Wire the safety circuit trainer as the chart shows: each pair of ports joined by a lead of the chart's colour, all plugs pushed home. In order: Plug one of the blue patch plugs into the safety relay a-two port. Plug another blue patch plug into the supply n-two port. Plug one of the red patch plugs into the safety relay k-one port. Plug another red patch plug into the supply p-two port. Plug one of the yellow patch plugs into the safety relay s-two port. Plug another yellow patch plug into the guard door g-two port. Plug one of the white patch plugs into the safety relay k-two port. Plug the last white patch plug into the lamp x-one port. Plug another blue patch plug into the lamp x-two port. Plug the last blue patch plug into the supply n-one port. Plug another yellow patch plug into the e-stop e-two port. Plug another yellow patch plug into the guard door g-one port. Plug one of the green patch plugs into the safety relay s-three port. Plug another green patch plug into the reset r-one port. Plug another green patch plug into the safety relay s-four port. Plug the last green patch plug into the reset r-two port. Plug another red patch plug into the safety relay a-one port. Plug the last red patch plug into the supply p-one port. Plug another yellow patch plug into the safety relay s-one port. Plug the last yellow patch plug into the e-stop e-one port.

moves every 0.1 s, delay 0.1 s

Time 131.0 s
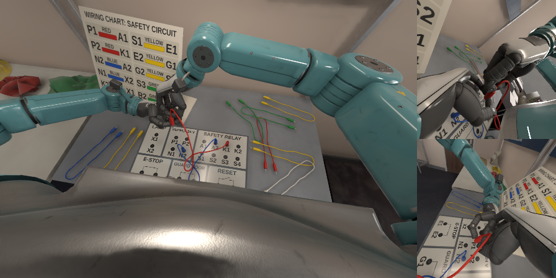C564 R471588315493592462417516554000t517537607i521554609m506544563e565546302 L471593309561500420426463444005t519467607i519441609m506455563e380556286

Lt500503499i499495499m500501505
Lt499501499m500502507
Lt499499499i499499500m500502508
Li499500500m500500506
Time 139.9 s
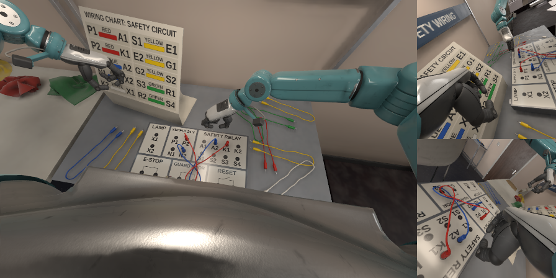C564 R507615321499600500400499495009t518530606i518565608m506543574e592545295 L418585342508598484411500454009t518470607i518435608m507457574e370538274

R524511501500481500500
R524512501500481499500e500508498
R524512501500481499500e498506500
R523511501500481500500e497506500
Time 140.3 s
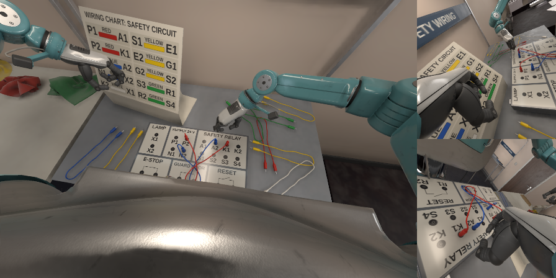C564 R518620321499600500405499468009t518530606i518565608m506543574e594550292 L418585342508598484411500454009t518470607i518435608m507457574e370538274

R523512501500481500500
R523512501500481499500
R523513501500481499500
R522514501500481499500
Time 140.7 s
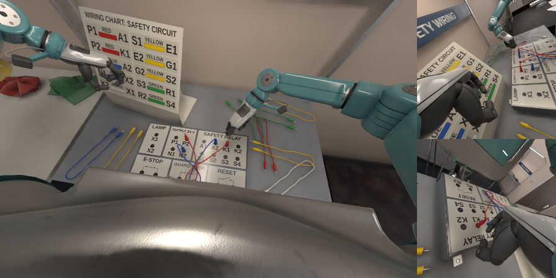C564 R528625322499600499418498443009t518530606i518565608m506543574e593553292 L418585342508598484411500454009t518470607i518435608m507457574e370538274

R522514500501481499500
R522514501501481499500
R523515501500481499500
R522515501500482500500
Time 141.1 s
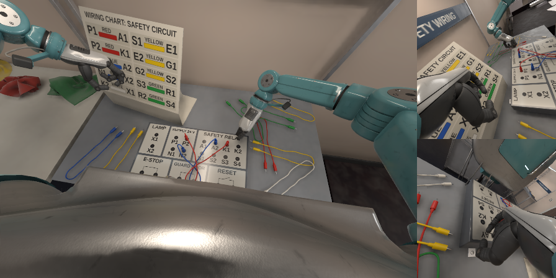C564 R536630322499600500435499424009t518530606i518565608m506543574e590556293 L418585342508598484411500454009t518470607i518435608m507457574e370538274

R521515501500482500500e490503503
R520516501501482499500e490502504
R515513500501486499500e492504502
R509511500500491499500e493505501
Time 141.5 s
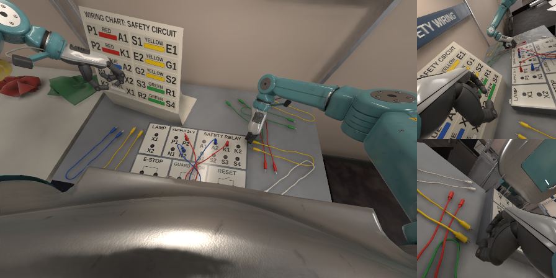C564 R547637322499600499460499408009t518530606i518564608m506543574e586558294 L418585342508598484411500454009t518470607i518435608m507457574e370538274

R504506501500495500500e495502501
Re497501501
hold
Rm500501501
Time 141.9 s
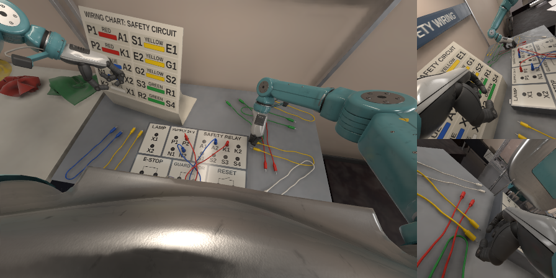C564 R549640322499600499469499405009t518530606i518565608m506543574e584559294 L418585342508598484411500454009t518470607i518435608m507457574e370538274

hold
hold
R500500500501500499500t499494501i499505500m499500501
R501499501502500499500t499490501i499511500
R503497502503500499500t498484504i498515504
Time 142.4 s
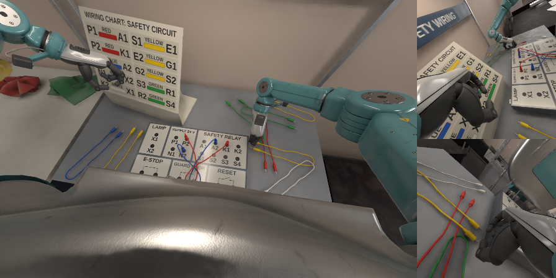C564 R549640322500600500469500405010t518529607i517566608m506544574e584559294 L418585342508598484411500454009t518470607i518435608m507457574e370538274

R504496503503501499500t497485510i498517512
R505496503503501499500t498485515i499514516m501500499
R505496503504501499500t502489513i500508512
R504496503504501498500t501493507
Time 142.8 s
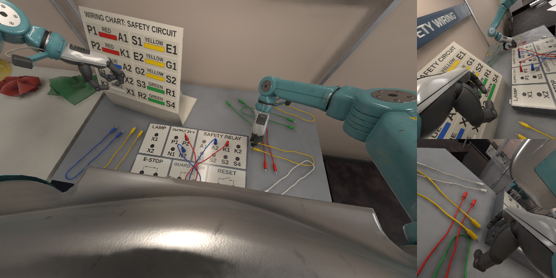C564 R551638324501600505468505405042t515508620i515588622m506544575e587557294 L418585342508598484411500454009t518470607i518435608m507457574e370538274

R504496503503501498500t501498502i500502501
R505496503503501499500t499499501
R505497503503501499500i500502500
R504498503503500499500
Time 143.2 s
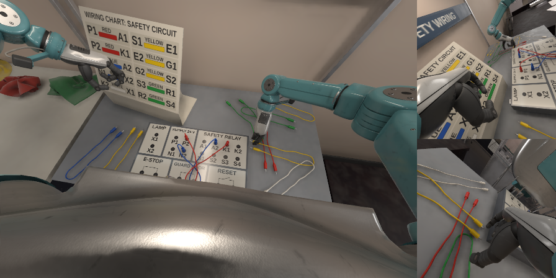C564 R553637325504599510467510406048t516504624i515590625m507544574e590555293 L418585342508598484411500454009t518470607i518435608m507457574e370538274

R505499503503500499500
R504500503503501499500t500499500
R502502502502501499500
R500505500
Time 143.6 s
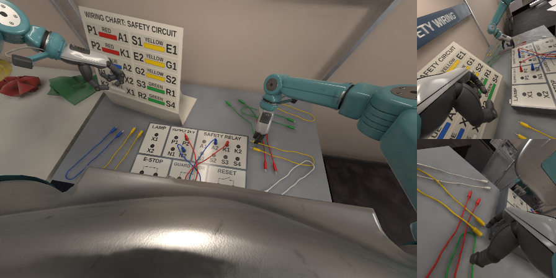C564 R555636327505599514466515407049t515503625i515591625m507544574e592554292 L418585342508598484411500454009t518470607i518435608m507457574e370538274

R500508500
R500514500
R500517500
R500513500
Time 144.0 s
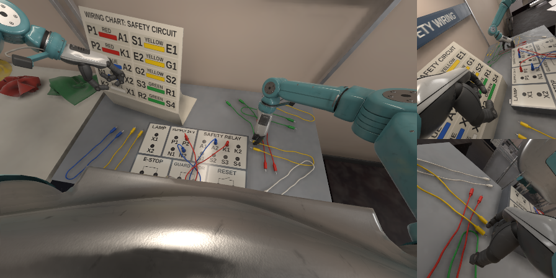C564 R555641327506599514466515407049t515503625i515591625m507544574e590556292 L418585342508598484411500454009t518470607i518435608m507457574e370538274

R500507500
R500504500
hold
R500501501
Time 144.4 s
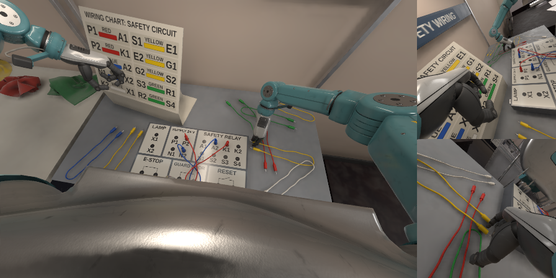C564 R555644327506599514466515407049t515503625i515591625m507544574e589558292 L418585342508598484411500454009t518470607i518435608m507457574e370538274

R500500502
R501500505
R502500508
R502500509
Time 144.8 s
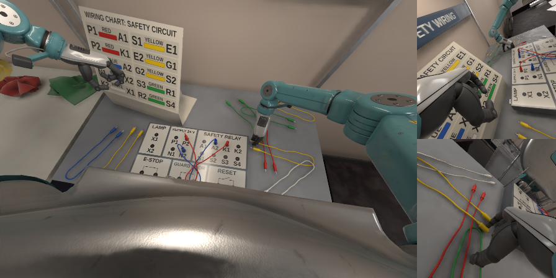C564 R555644328506599514466515407049t515503625i515591625m507544574e588559293 L418585342508598484411500454009t518470607i518435608m507457574e370538274

R502500509
R502500506
R501500503
hold
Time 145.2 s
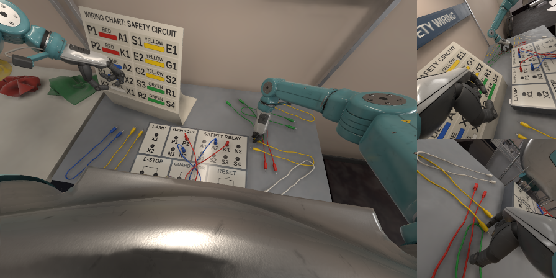C564 R556644331505599514466515407049t515503625i515591625m507544574e585559294 L418585342508598484411500454009t518470607i518435608m507457574e370538274

hold
hold
hold
R500494499t500503497i500494492
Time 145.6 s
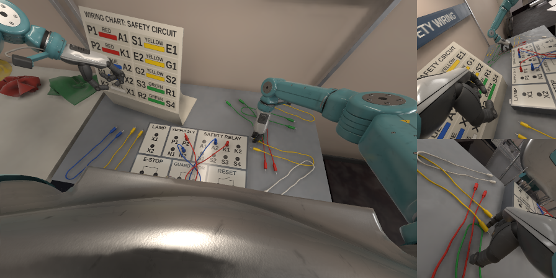C564 R556644331506599514466515407049t515503625i515591625m507544574e585559294 L418585342508598484411500454009t518470607i518435608m507457574e370538274

R499489498t500508490i500488483
R500489498t500512483i501488483e507490501
R500491498t500509485i501490490
R498490499t501510490i502490497
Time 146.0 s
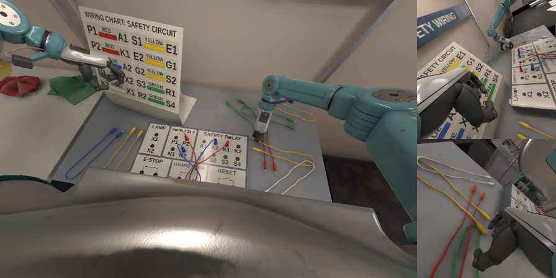C564 R556640331506599515466516407032t516514613i516578609m507544574e587557294 L418585342508598484411500454009t518470607i518435608m507457574e370538274

R497489498498500501500t501510497i501489500
R496492497496500501500t501510499i501495500
R494497495495500501500t501509500i501495500
R493502494495500502500t499498499i500498499
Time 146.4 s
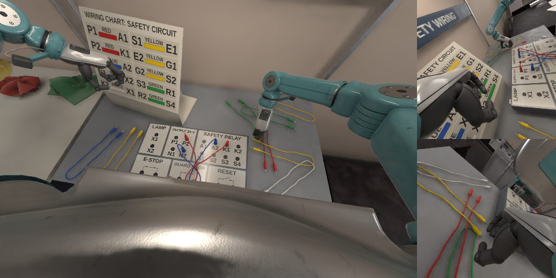C564 R554637329505599511466512407016t517525607i517568608m507543574e588555294 L418585342508598484411500454009t518470607i518435608m507457574e370538274

R493504495495500502500t500500498i501494497m500500498
R494506496495500501500t500499500i500498500m499500500
R495507496495500501500t501502501m500500501
R496506497496500501500t501503501
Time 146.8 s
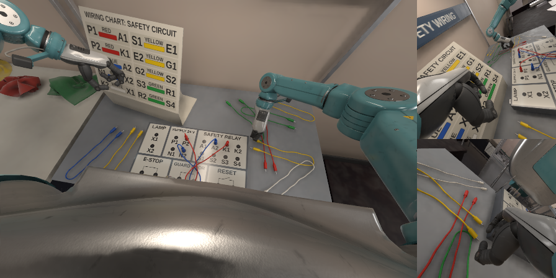C564 R552638327502600503466504406013t517526606i518564607m506543573e584557295 L418585342508598484411500454009t518470607i518435608m507457574e370538274

R498504498498500501500t500501500i500498500
Rt500506497i501494497m500500498
Rt500501499i500499499m499500500
R500500500t500502500i499502500
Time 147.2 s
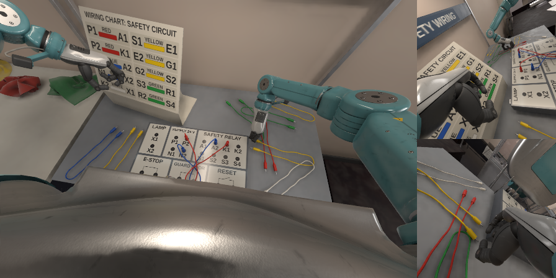C564 R551640326501600501466501406008t517529605i518561606m506543573e581559295 L418585342508598484411500454009t518470607i518435608m507457574e370538274

Ri499504502m500500501
Rt500500501
hold
hold
R502501500500503501500
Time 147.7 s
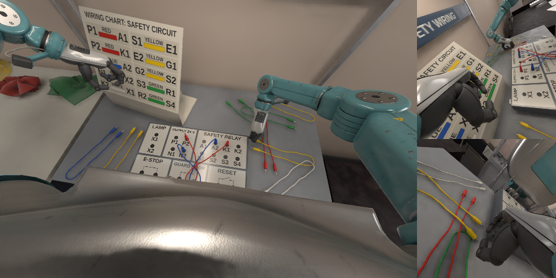C564 R551640326501600501466501406009t517530606i518564608m506543574e581559295 L418585342508598484411500454009t518470607i518435608m507457574e370538274

R504502499500506502500
R505503499500509503500
R505503499501510503500
R505504499501510503500
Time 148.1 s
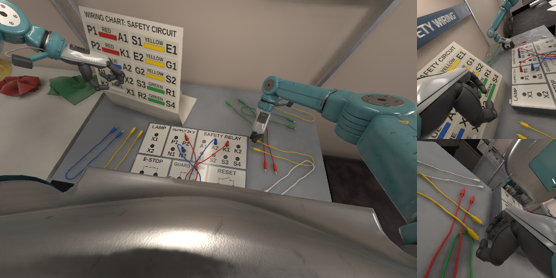C564 R552641326498600501457500410009t517530606i518564608m506543574e584560294 L418585342508598484411500454009t518470607i518435608m507457574e370538274

R505505499501509503500
R504506499502509503500
R503506499502509503500
R503508499501508502500
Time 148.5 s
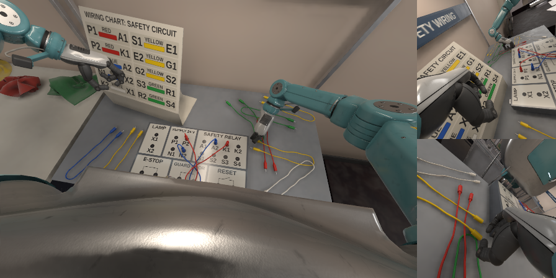C564 R554643326495600504445500417009t517530606i518564608m506543574e590562290 L418585342508598484411500454009t518470607i518435608m507457574e370538274

R503510499501505502500
R502510500
R501509500500501500500
R500506500
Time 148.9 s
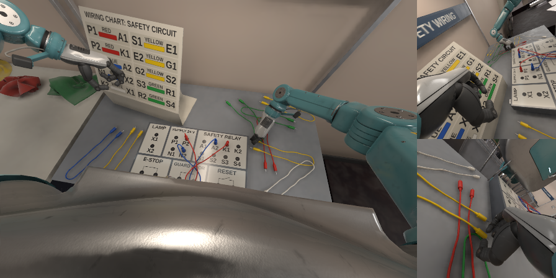C564 R555647325493600505439500420009t517530606i518564608m506543574e592564288 L418585342508598484411500454009t518470607i518435608m507457574e370538274

hold
R500500500
hold
hold
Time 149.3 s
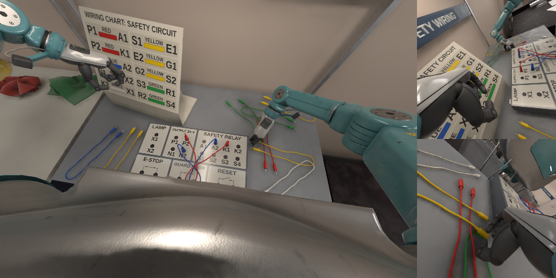C564 R555648325493600505439500421009t517530606i518564608m506543574e591565288 L418585342508598484411500454009t518470607i518435608m507457574e370538274

hold
hold
hold
hold
R498502499499498498500
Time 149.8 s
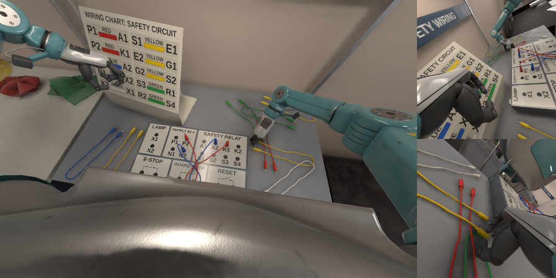C564 R555648325493600505439500421009t517530606i518564608m506543574e591565288 L418585342508598484411500454009t518470607i518435608m507457574e370538274

R496503498497496496500e487498507
R496504498497496496500
R498504499497497496500
R500504499
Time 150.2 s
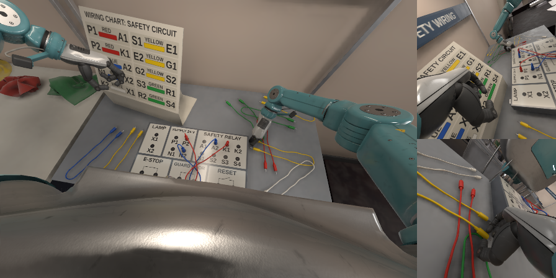C564 R554649325498600501443500418009t517530606i518564608m506543574e587564290 L418585342508598484411500454009t518470607i518435608m507457574e370538274

R500503500
hold
hold
hold
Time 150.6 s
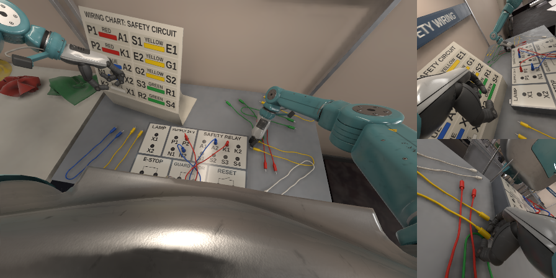C564 R554650324499600500444499417009t517530606i518564608m506543574e584565291 L418585342508598484411500454009t518470607i518435608m507457574e370538274

hold
R500501500t500505500i501495500
hold
Ri500495500
Ri499500500
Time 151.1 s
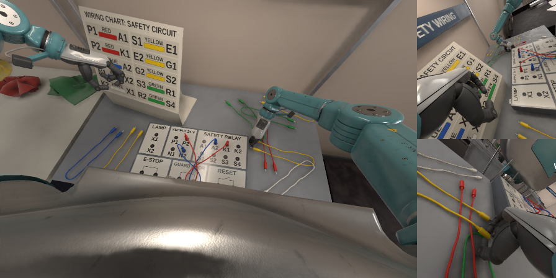C564 R554650324499600500444500417004t517533606i518561608m506543574e584565291 L418585342508598484411500454009t518470607i518435608m507457574e370538274

Ri500501500
Rt500502500
R500495499t500503500
R500488499t500503500
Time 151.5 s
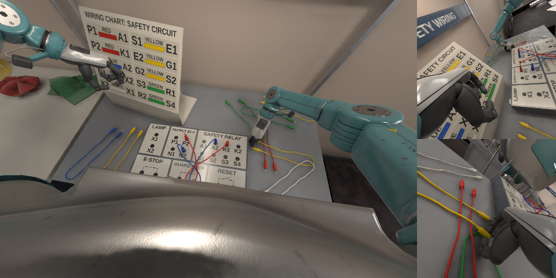C564 R554650324499600500444500417003t517534606i518561608m506543574e584565291 L418585342508598484411500454009t518470607i518435608m507457574e370538274

R502478500t500503500
R503473499t500499499i500498499
R502481499t501502498i501495498m500500498
Rt501505496i501493496m500500497
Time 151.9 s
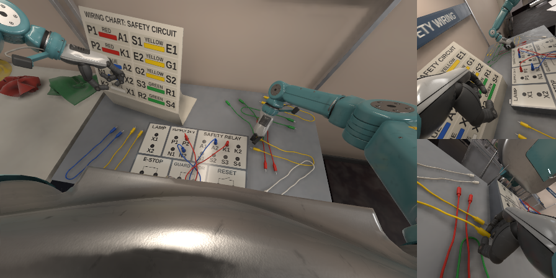C564 R554644324499600500444500417001t517536607i518562608m506543574e590561290 L418585342508598484411500454009t518470607i518435608m507457574e370538274

Rm500500497
Ri501494497m500500497
Ri501495498m500500497
R500498499m500500497
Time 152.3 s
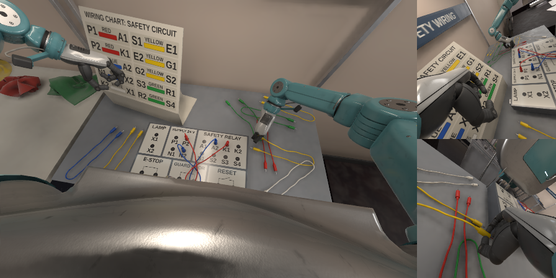C564 R555641324499600500444500417000t518536605i518559607m506543571e591560290 L418585342508598484411500454009t518470607i518435608m507457574e370538274

R505490497m500500497
R510481495i501494498m500500497e518485496
R512477493
R513476492m500500497
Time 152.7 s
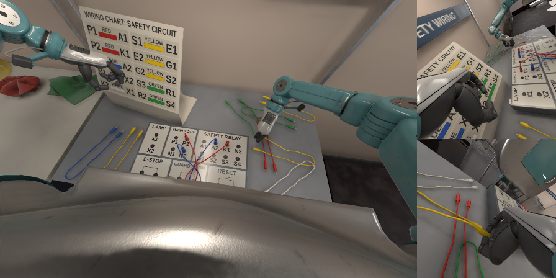C564 R557636323499600500444500417000t518536605i519559607m506543567e595557289 L418585342508598484411500454009t518470607i518435608m507457574e370538274

R521470488
R530464484
R535463480t501506497m500501498
R536465479e532477473
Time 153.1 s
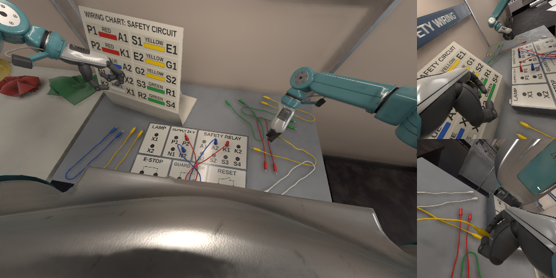C564 R566624318499600501444500417000t518536605i519559607m506543564e607549283 L418585342508598484411500454009t518470607i518435608m507457574e370538274

R537466479e529476472
R537466479499501501500
R537466479
R537465480500501501500
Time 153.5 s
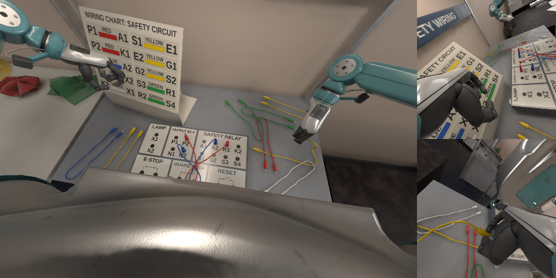C564 R581609309499600501443500418001t518536605i519559607m506544563e621540271 L418585342508598484411500454009t518470607i518435608m507457574e370538274

R535463482501502501500
R532460483501503502500
R527456486501504503500
R521453490503506504500
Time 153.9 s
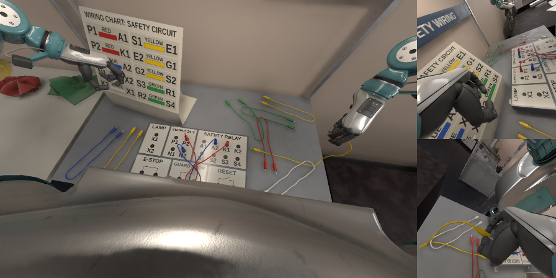C564 R596592301496600503441500420001t518536605i519559607m506544563e629534256 L418585342508598484411500454009t518470607i518435608m507457574e370538274

R511449497504508505500
R502447504506510506500e504485488
R498447508507511507500
R497447509508511506500
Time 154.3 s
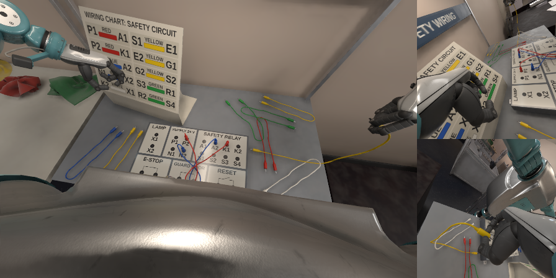C564 R601571299490599510432501427001t518536605i519559607m506544563e632528247 L418585342508598484411500454009t518470607i518435608m507457574e370538274

R497447509508510504500
R496447508508508502500
R495446508507507499500
R495446508507506497500e494478511
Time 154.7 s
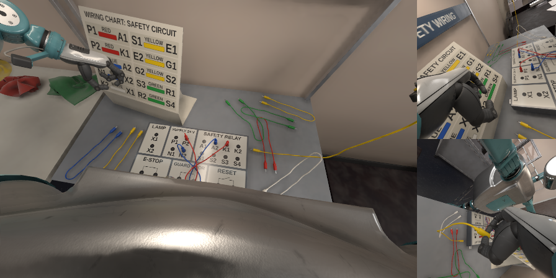C564 R600548303486596524422504438001t518536605i519559607m506544563e632523246 L418584342508598484411500454009t518470607i518435608m507457574e370538274

R496447508507505495500
R496447507506506494500
R497447507505507494500e487468514
R499448507504509494500e485460506
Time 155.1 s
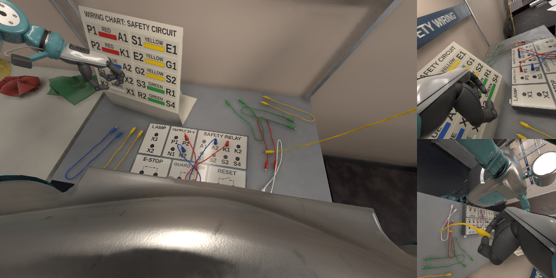C564 R598524307495594534417515446001t518536605i519559607m506544563e628514251 L418584342508598484411500454009t518470607i518435608m507457574e370538274

R501453506502509495500e482455499
R502460505502508496500e481459496
R502469504502507498500e484469496
R502477503501506499500e486476496
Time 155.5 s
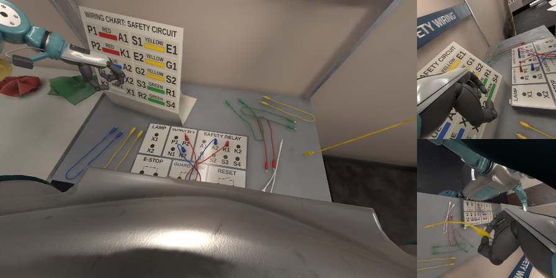C564 R599504310506592538413523457001t518536605i519559607m506544563e621497252 L418585342508598484411500454009t518470607i518435608m507457574e370538274

R502486502e490484497
R500494500
hold
hold
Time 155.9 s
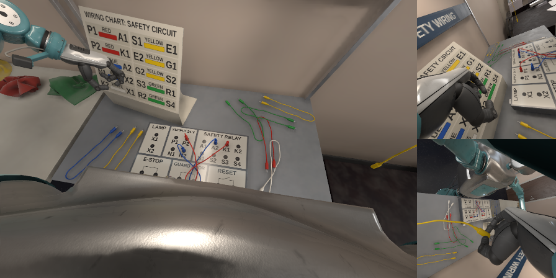C564 R600498311509592538411524462001t518536605i519559607m506544563e617490251 L418585342508598484411500454009t518470607i518435608m507457574e370538274

hold
hold
hold
hold
